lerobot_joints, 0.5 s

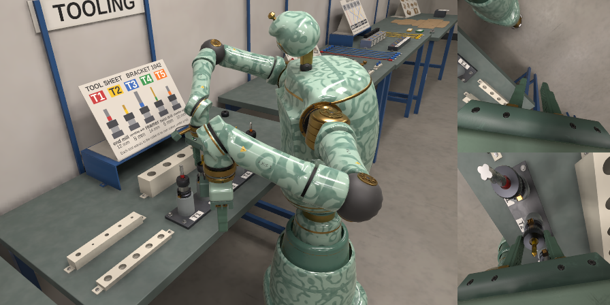R joints 122 3 -114 97 -92 79 22, 427 33 965, 1 0 -100, 65 -76 0, 40. L joints 106 89 -77 114 151 -138 79, 368 457 1064, 0 0 -100, 0 100 0, 30. Torso joints 290. Base. Camera 367 1116 1602, -2 -88 -48, -100 5 -4
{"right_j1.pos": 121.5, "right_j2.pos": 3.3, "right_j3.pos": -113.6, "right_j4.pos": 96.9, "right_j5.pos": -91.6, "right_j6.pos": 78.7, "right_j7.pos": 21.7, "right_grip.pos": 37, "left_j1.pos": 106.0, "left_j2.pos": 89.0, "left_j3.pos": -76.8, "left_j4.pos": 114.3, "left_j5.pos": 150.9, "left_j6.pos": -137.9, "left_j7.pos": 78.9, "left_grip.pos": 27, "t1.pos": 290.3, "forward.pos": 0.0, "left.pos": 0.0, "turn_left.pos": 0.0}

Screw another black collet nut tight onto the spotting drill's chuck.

{"right_j1.pos": 122.1, "right_j2.pos": 3.2, "right_j3.pos": -114.1, "right_j4.pos": 97.2, "right_j5.pos": -90.9, "right_j6.pos": 78.3, "right_j7.pos": 82.7, "right_grip.pos": 28, "left_j1.pos": 106.1, "left_j2.pos": 89.0, "left_j3.pos": -76.7, "left_j4.pos": 114.4, "left_j5.pos": 151.3, "left_j6.pos": -138.2, "left_j7.pos": 79.1, "left_grip.pos": 27, "t1.pos": 289.4, "forward.pos": 0.0, "left.pos": 0.0, "turn_left.pos": 0.0}
